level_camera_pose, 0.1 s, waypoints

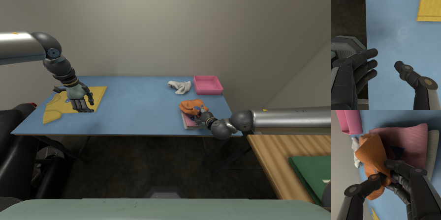R 204 520 410, -7 62 79, 6 79 -61, 4, tips 0 -7 143, 23 6 145, 0 14 148, -23 3 144. L -411 436 407, 0 100 0, 0 0 100, 32, tips 0 26 145, 23 -24 147, 0 -24 147, -23 -24 146. Base. Head 0 49. Camera 601, 0 75 66, 100 0 0
R551630353493562579506579439004t500500500i500500500m500500500r500500500 L397609352500600500500500600032t500500500i500500500m500500500r500500500 B500500500 E500500

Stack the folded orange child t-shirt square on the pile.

R552632348493562579506579439000t500511495i500496499m500489496r500498499 L397609352500600500500500600031 E501500
